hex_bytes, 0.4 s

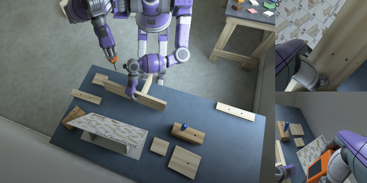R -168 672 513, 0 100 0, 31 0 -95, 34, tips -1 20 122, 18 65 124, 5 71 125, -10 75 122. L -105 1071 460, 26 96 -11, 48 -4 88, 12, tips 16 -31 125, 21 -59 124, 3 -58 125, -13 -56 121. Base. Camera 1194, -7 91 41, 100 8 0

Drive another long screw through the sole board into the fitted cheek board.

800800800800800800CEC80080080080080080080080080080080080085E7F592E7677987D8FFF800800800800800800800800800800800800800800800
